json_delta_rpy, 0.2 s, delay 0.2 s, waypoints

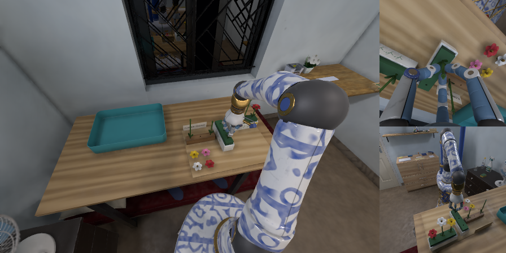R 514 -7 133, 0 0 -100, -35 94 0, 12, tips 0 -15 147, 12 7 146, -12 6 147. Base. Camera 18 158 717, 66 6 -75, 9 -100 0

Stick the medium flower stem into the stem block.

{"arm": {"position": {"x": 0.0, "y": 0.0, "z": 0.1}, "rotation": {"roll": 0.1, "pitch": -0.1, "yaw": -0.5}, "grip": 0.16, "thumb": {"thumb_x": 0.0, "thumb_y": -5.3, "thumb_z": 0.0}, "index": {"index_x": 5.3, "index_y": 3.3, "index_z": 0.2}, "middle": {"middle_x": -4.8, "middle_y": 3.7, "middle_z": 0.1}}, "base": {"forward": 0.6, "left": 0.7, "turn_left": 0.0}}
